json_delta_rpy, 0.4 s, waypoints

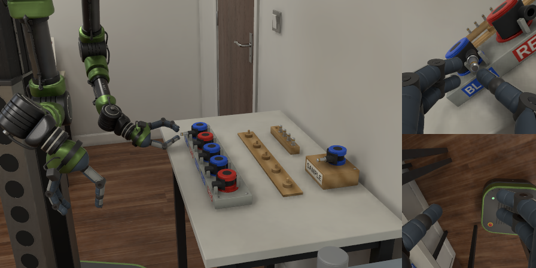R 248 -450 973, 14 1 -99, -99 -9 -14, 62, tips 0 -40 146, 12 39 147, -12 39 146. L 345 159 894, 96 26 -3, 16 -69 -71, 16, tips 0 17 145, 12 -16 146, -12 -17 147. Base. Camera 649 -1299 1510, -13 91 -39, 99 13 -3

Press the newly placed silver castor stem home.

{"right": {"position": {"x": -0.7, "y": -0.4, "z": 0.0}, "rotation": {"roll": 0.1, "pitch": 0.0, "yaw": 0.0}, "grip": 0.50, "thumb": {"thumb_x": 0.0, "thumb_y": -0.3, "thumb_z": 0.0}, "index": {"index_x": 0.0, "index_y": 1.1, "index_z": 0.0}, "middle": {"middle_x": 0.0, "middle_y": 0.3, "middle_z": 0.0}}, "left": {"position": {"x": 9.9, "y": 9.3, "z": 8.4}, "rotation": {"roll": 0.0, "pitch": 0.0, "yaw": 0.5}, "thumb": {"thumb_x": 0.0, "thumb_y": 0.1, "thumb_z": 0.0}, "index": {"index_x": 0.0, "index_y": -0.1, "index_z": 0.0}, "middle": {"middle_x": 0.0, "middle_y": -0.3, "middle_z": 0.0}}, "base": {"forward": -0.1, "left": 0.0, "turn_left": 0.0}}
